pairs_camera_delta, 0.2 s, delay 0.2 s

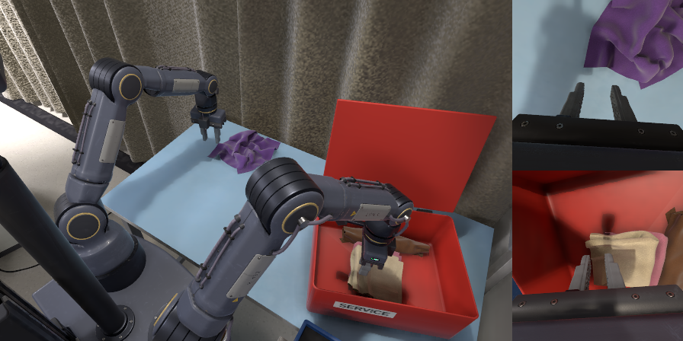R 272 241 823, -3 76 64, 27 -61 74, 20. L -160 -116 1170, 1 69 72, 95 22 -22, 38. Base. Camera 868, 0 -70 -72

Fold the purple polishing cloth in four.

R: position x=-12 y=-50 z=-42 rotation rx=+3.0 ry=+5.4 rz=+4.1 grip=+10 | L: position x=+0 y=+1 z=+8 rotation rx=+0.0 ry=-0.1 rz=+0.7 | base forward=+0 left=+0 turn_left=+0.0
